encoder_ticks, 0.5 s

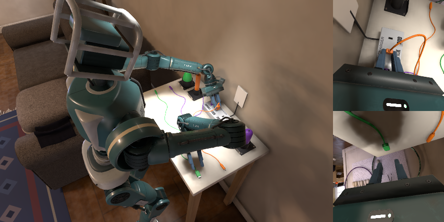R joints 86 17 -129 110 -94 102 17, 297 -221 65, -13 -75 -64, 99 -17 0, 34. L joints 68 16 -81 46 -67 61 -75, 592 28 69, -1 -65 -76, -100 1 0, 17. Torso joints 434. Base. Camera -36 -588 995, 30 59 -75, 88 -47 -2
3031,2240,584,3299,978,3212,2239,34,2821,2225,1129,2566,1280,2746,1197,17,434,0,0,2048

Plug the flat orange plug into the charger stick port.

3031,2240,584,3296,978,3212,2235,34,2804,2230,1127,2574,1272,2720,1191,0,434,0,0,2048
